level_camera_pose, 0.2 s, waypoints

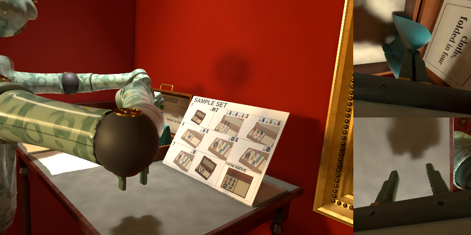R -94 302 673, 0 100 0, -77 0 -64, 50. L -66 263 1235, 38 87 32, 66 -50 56, 3. Base. Camera 1200, 1 19 98, 100 -5 0
R476576418500600500423500436050 L483566559538587532566450556003 B500500500

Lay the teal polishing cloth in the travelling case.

L483568558539586532566450556005
